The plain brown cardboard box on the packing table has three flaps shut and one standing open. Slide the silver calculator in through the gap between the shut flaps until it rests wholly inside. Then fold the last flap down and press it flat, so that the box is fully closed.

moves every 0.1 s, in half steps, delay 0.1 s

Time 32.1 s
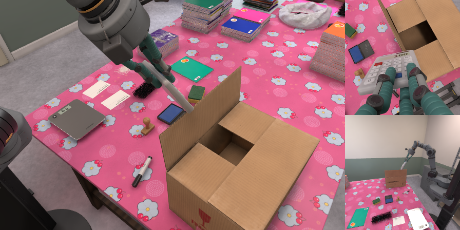C546 R497588363539588528586476455021e411546347

B561479538
B557479536
B552480534
B546480531
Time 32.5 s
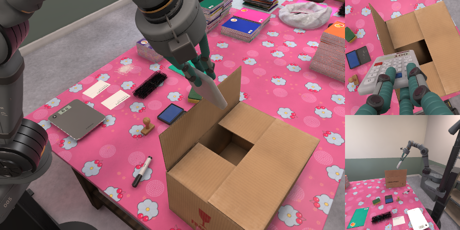C546 R517588363536588533591476465021e434546338

B541481527
B535483523
B527485519
B520489514
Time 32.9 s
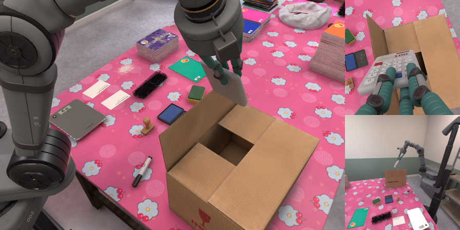C546 R531588364533588536593476473021e453546331

B514493509
B507496505
hold
hold
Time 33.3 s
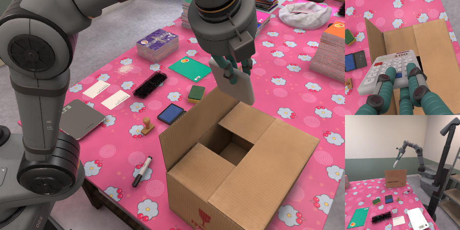C546 R533588364532588536594476475021e456546330

hold
hold
hold
hold
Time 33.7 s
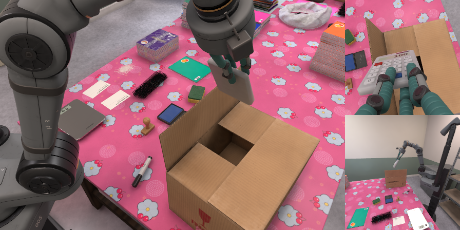C546 R533588365532587536594476475021e456546330

hold
R500502500
R500516500496500502500
R503534499491500508500
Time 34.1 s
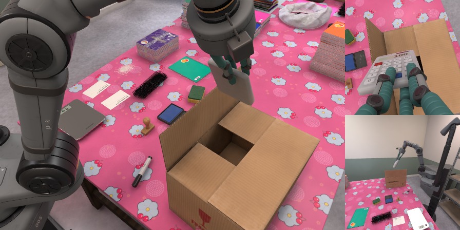C546 R533590364532588535594476475021e456546330

R506562501484500516500
R509586500478500519500
R512596502477500521500
R513596505478500519500
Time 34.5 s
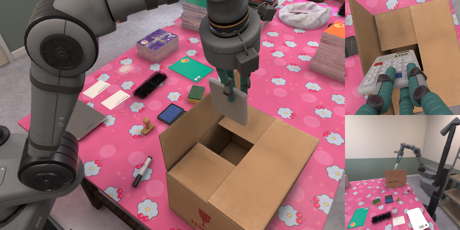C546 R535604364521595523596485478021e463549334

R515588511482500515500
R516580516487500511500
R513576517491500508500
R512572516492500507500
